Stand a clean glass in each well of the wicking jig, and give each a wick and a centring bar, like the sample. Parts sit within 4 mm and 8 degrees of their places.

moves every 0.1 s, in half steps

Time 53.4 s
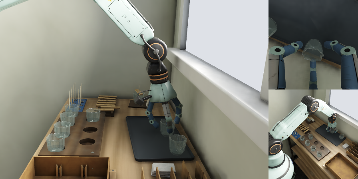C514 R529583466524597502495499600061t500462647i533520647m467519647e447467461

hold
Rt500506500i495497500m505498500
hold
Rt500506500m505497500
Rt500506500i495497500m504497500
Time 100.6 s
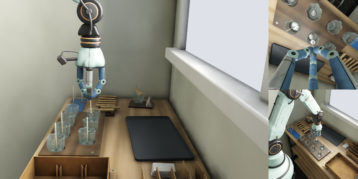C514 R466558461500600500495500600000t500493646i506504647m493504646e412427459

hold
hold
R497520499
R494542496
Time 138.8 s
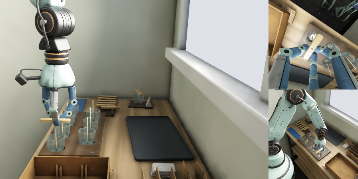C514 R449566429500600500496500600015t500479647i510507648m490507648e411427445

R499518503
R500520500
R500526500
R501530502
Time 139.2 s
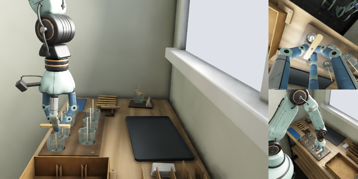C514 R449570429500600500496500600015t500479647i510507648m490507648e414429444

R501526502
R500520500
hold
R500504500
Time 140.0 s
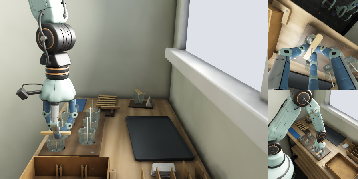C514 R449575430500600500496500600015t500478647i510508648m490508648e418432443

hold
Rt500498500m498501500
Ri502500500
Rm498500500
Rt500498500i502500500m498500500
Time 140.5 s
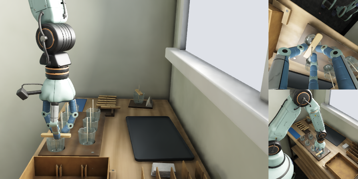C514 R449575430500600500496500600022t500475648i513508648m487509648e418432443

Rm498500500
Ri502501500
Rt500499499m498500500
hold
Ri501500500
hold
R500498500i500500499m501500499
R501490502
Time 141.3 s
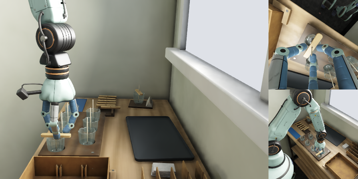C514 R449575430500600500496500600025t500473647i515509648m485509647e418432443

R499478503
R499460503
R499442503
R503426514
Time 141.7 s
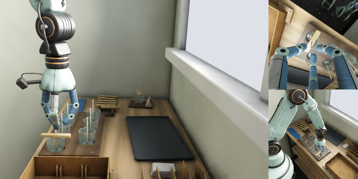C514 R449566430500600500496500600025t500473647i515509647m486508647e411427445

R508418530
R516432555
R521456579
R527484591
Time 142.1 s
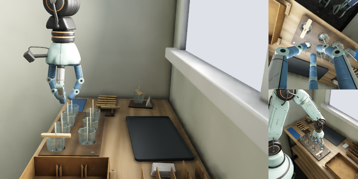C514 R451553439500600500496500600025t500473647i515509647m486508647e400420452

R527504596
R526516599
R526518599
R527518600502502499500
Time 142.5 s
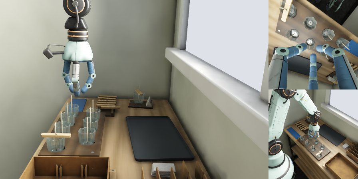C514 R458554463500600499496501600025t500473647i515509647m486508647e405423459

R528518598
R528518598
R525518597
R525516597
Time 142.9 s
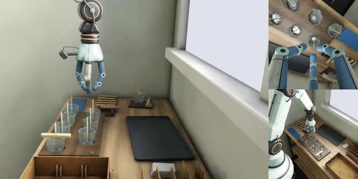C514 R464558484500600499497501600025t500473647i515509647m485508647e411427468

R526516599
R528518598
R527520596
R525528592
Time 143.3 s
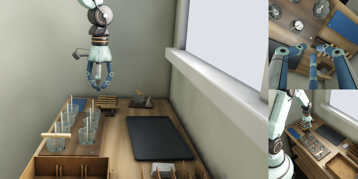C514 R469561505500600500497500600025t500473647i515509647m485508647e418434478

R523540587
R519558571
R514568551
R507560528
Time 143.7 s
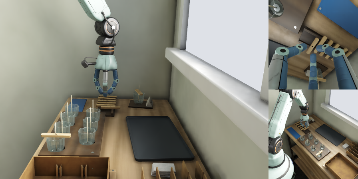C514 R474573520500600500497500600025t500473647i515509647m485508647e425445489

R503546512
R501524502
hold
hold
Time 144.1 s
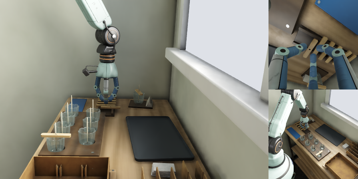C514 R474579522500600500497500600025t500473647i515509647m485508647e428449491

hold
R503514501500502500500
R503528501
R502530499
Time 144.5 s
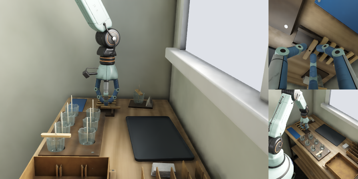C514 R474582522500600500497500600025t500473647i515509647m485508647e429451492

R500520500
R500510500
R499504498
R497504495m499501500
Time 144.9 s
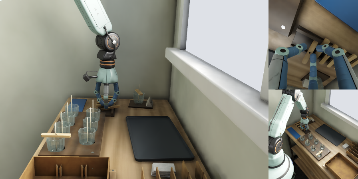C514 R474585522500600500497500600024t500473647i514509646m486508647e430453492

R493504490
R491502487m498502500
R491500487
Rm499499501
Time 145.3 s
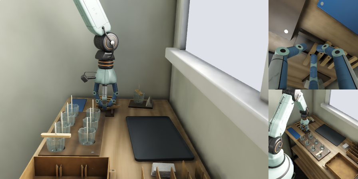C514 R473585520500600500497500600026t500473647i515509647m484511647e430452491

R498500496m501497501
R499488498m501496500
R500478500
R501482502
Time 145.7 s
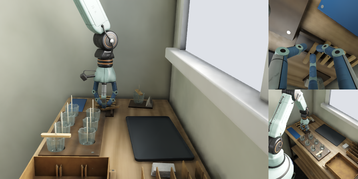C514 R473582519500600500497500600025t500473647i515509647m484508647e429450490

R500494500
Rm500499500
hold
Rt500497500i498499500m503499500
Rm503500500
Rt500497500m502501500
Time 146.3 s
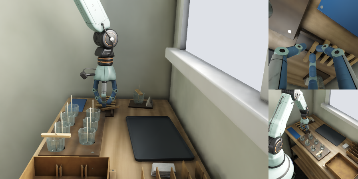C514 R472582519500600500497500600024t500471647i514508647m486506647e429449490

hold
hold
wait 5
R503500501500522500500
R506500499500544500500
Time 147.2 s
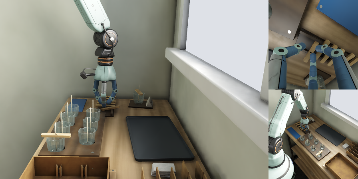C514 R473582519500600500504500600025t500470647i513508647m486507647e429449490

R508500498499556498500
R508500498499560498500
R506500499501562497500
R506500499502562499500
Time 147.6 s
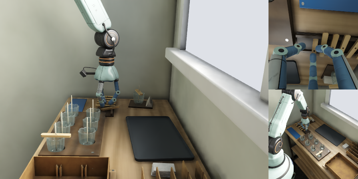C514 R474582519501600500546499589025t500470647i513508647m486507647e429450490

R508500498502564499500
R508500498502562499500
R508500498502562499500
R508500498500562500500
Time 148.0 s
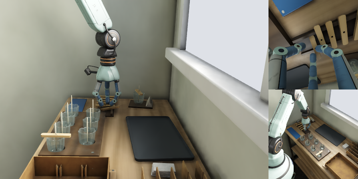C514 R476582519502600501581498558025t500470647i513508647m486507647e430450490

R508500498499562498500
R509500500501564497500
R507500501504562498500
R508500498504562498500
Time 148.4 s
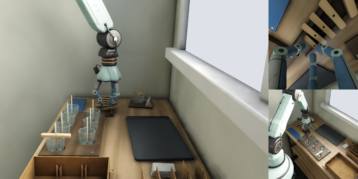C514 R478582518503600500599497515025t500470647i513508647m486507647e430451490

R508500498502562499500
R508500498502562499500
R508500498502562499500
R508500498504564498500
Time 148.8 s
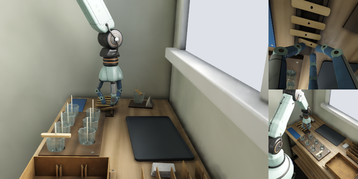C514 R480582518504600500595496468025t500470647i513508647m486507647e430451490

R506500499504562498500
R506500499504562498500
R508502498504562498500
R508502498504562498500
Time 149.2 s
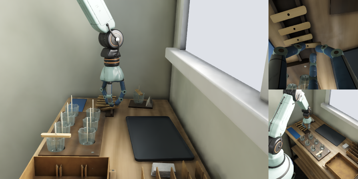C514 R481582518506600501574496433025t500470647i513508647m486507647e431451489

R508500498504562498500
R506500499504562498500
R506500499504562498500
R509500500504560500500
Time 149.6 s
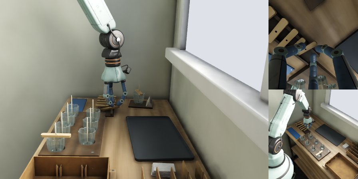C514 R483582517507600501530498405025t500470647i513508647m486507647e431452489

R507500501504554500500
R504500500502544499500
R502500499502524499500
hold
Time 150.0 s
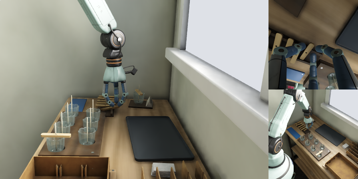C514 R484582517508600501499501400025t500470647i513508647m486507647e431452489

hold
hold
R500510500
R502518499
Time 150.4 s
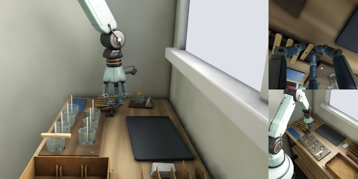C514 R484583517508600501499501400025t500470647i513508647m486507647e432453489

R502520499
R503514501
R500508500
hold
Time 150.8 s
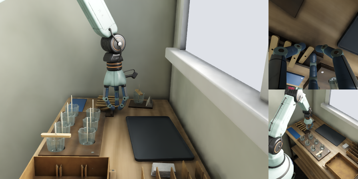C514 R484586517508600501499501400024t500470647i513508647m487507647e433455490

Rm500501500
hold
Rt500504501i498498500
Rm503499500
Rt500504500i498498500
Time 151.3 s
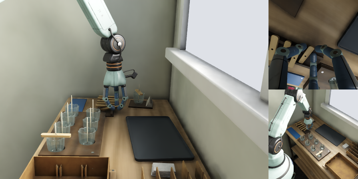C514 R484586517508600501499501400020t500473647i512506647m488507647e433455490

Rt500506499i497499500m502498500
Rt500506499i497499500m502498500
Ri497499500m502498500
Rt500504500
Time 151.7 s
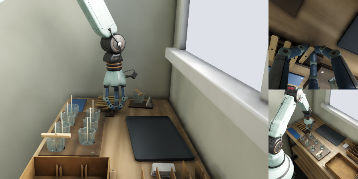C514 R484586517508600501499501400014t500477647i509506647m490506647e433455490

Rt500505499i498497500m502498500
Rt500506499m502498500
Rt500507498i499496500
Rt500507497i498494499m502497500
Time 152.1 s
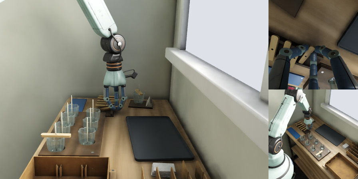C514 R484586517508600501499501400013t500479648i509506648m491506648e433455490

Rt500506497i497493497m503496499
hold
Rt500500499i499499499m501498499
R500496500
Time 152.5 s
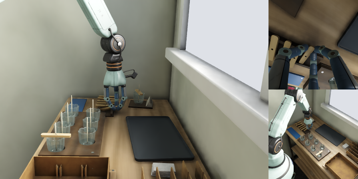C514 R484586517508600501499501400012t500477647i508505648m492505648e433455490

R500488500i500501500
R500468500
R499446498
R497426490i500499500
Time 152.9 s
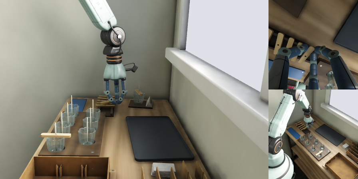C514 R484577517508600501499501400013t500477647i508506648m492505648e430450488

R496418478499500503500
R493424454498500505500
R487442433498498505500
R485462414499498507500
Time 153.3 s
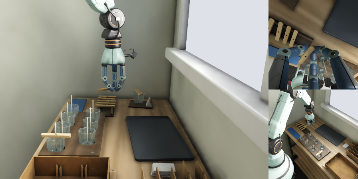C514 R482562506505600500500500400013t500477647i509506648m492505648e423439480

R482480404500498509500
R484492399500498509500
R483498397499498507500
R480500396497498508500
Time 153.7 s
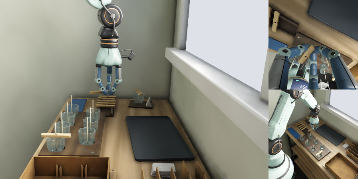C514 R478561483499600501501501400013t500477647i509506648m492505648e421434470

R481500398497498508500
R481498398498498510500
R481498398500498509500
R483498397499498507500
